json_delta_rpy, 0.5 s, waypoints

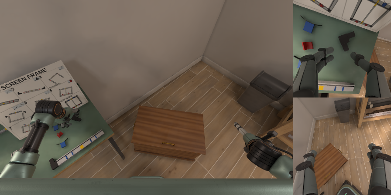R 337 -484 153, 50 -46 -73, -77 -63 -13, 126, tips 0 -75 146, 12 74 147, -12 74 147. L 466 426 68, 25 8 -96, 76 -64 14, 42, tips 0 30 145, 12 -29 147, -12 -29 147. Base. Head 0 56. Camera 123 0 801, 56 0 -83, 0 -100 0

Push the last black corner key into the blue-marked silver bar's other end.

{"right": {"position": {"x": -0.1, "y": -0.1, "z": 0.0}, "thumb": {"thumb_x": 0.0, "thumb_y": 0.1, "thumb_z": 0.0}, "index": {"index_x": 0.0, "index_y": -0.1, "index_z": 0.0}, "middle": {"middle_x": 0.0, "middle_y": -0.1, "middle_z": 0.0}}, "left": {"position": {"x": 22.7, "y": 1.2, "z": -16.3}, "rotation": {"roll": -6.2, "pitch": 12.6, "yaw": 21.2}, "thumb": {"thumb_x": 0.0, "thumb_y": -0.1, "thumb_z": -0.1}, "index": {"index_x": 0.0, "index_y": -0.8, "index_z": -0.1}, "middle": {"middle_x": 0.0, "middle_y": -0.2, "middle_z": -0.1}}}
